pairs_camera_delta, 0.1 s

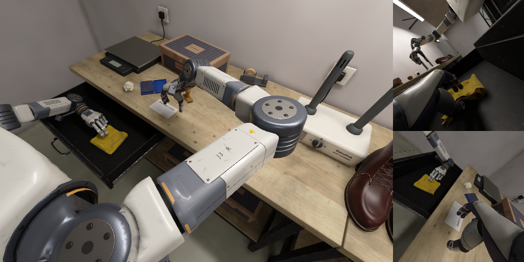R -97 -108 756, -3 64 77, -79 -48 37, 67, tips 15 6 125, 21 88 126, 4 88 125, -9 33 67, -20 35 61. L -477 16 926, 46 78 41, -68 1 74, 26, tips 15 -28 124, 24 -69 126, 6 -70 126, -10 -41 62, -22 -40 57. Base. Camera 1510, 3 -64 -77

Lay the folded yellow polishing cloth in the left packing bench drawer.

R: position x=+0 y=+0 z=+1 grip=+1 thumb thumb_x=+0 thumb_y=-1 thumb_z=+0 ring ring_x=+0 ring_y=+0 ring_z=-1 little little_x=+1 little_y=+0 little_z=+0 | L: position x=-4 y=-2 z=+1 grip=+8 thumb thumb_x=+0 thumb_y=+6 thumb_z=+1 index index_x=-1 index_y=-2 index_z=-1 middle middle_x=+0 middle_y=-1 middle_z=+0 ring ring_x=+0 ring_y=+0 ring_z=+1 little little_x=+0 little_y=+0 little_z=+2 | base forward=+0 left=+0 turn_left=+0.0
